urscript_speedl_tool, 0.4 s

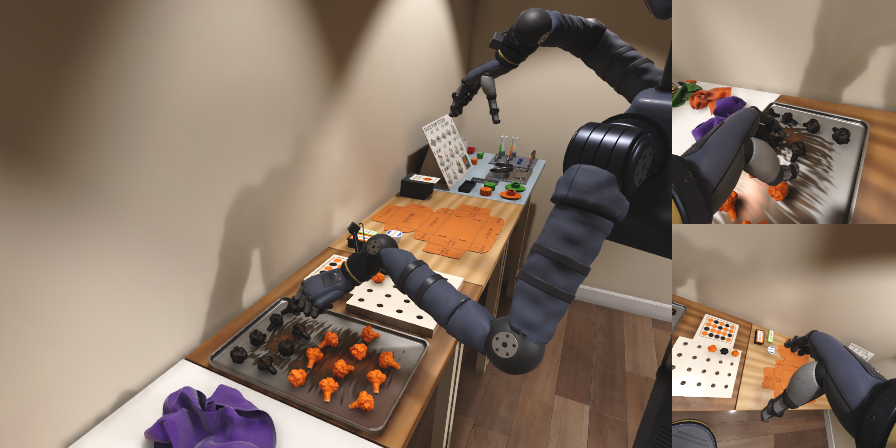R 330 197 1118, 0 100 0, -66 0 75, 96, tips 15 -12 123, 21 106 124, 4 106 125, -13 107 122, -28 104 102. L -53 591 885, -24 93 27, 92 13 36, 30, tips 15 -16 124, 15 -78 125, 6 -44 74, -10 -40 66, -21 -39 60. Base. Camera 673, 0 40 92, 100 -1 0

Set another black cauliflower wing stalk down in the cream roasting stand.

speedl(in_tool([0.000, 0.000, 0.000, 0.00, 0.00, 0.00]), a=5) # right
rq_move(0) # right
set_thumb([0.000, 0.000, 0.000]) # right
set_index([0.000, 0.000, 0.000]) # right
set_middle([0.000, 0.000, 0.000]) # right
set_ring([0.000, 0.000, 0.000]) # right
set_little([0.000, 0.000, 0.000]) # right
speedl(in_tool([-0.087, -0.132, 0.027, 0.18, -0.09, -0.37]), a=5) # left
rq_move(175) # left
set_thumb([0.000, 0.000, 0.000]) # left
set_index([0.000, 0.000, 0.000]) # left
set_middle([0.000, 0.000, 0.000]) # left
set_ring([0.000, 0.000, 0.000]) # left
set_little([0.000, 0.000, 0.000]) # left
set_base([0.000, 0.000, 0.000])
